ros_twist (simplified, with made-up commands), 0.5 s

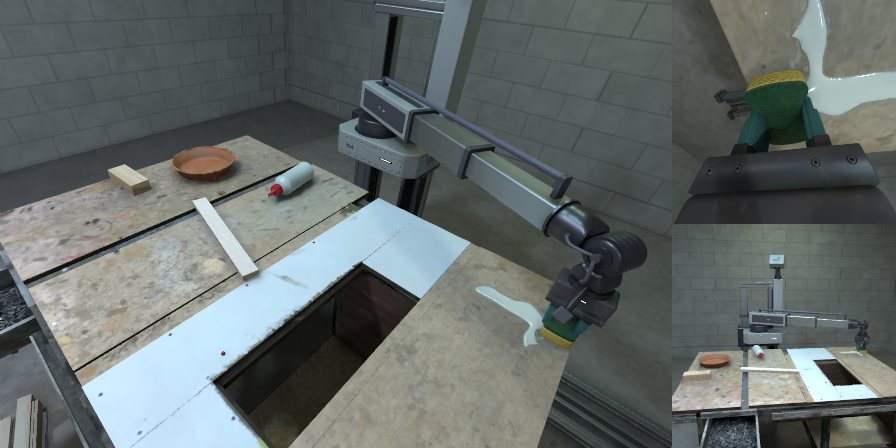R 425 737 20, 0 0 -100, 0 -100 0, 39. Camera 1059 650 552, -62 -50 -60, -66 75 6

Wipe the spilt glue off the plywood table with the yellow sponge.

twist: {linear: {x: -0.001, y: -0.050, z: 0.000}, angular: {x: 0.00, y: 0.00, z: 0.00}}
gripper: {position: 0.039}
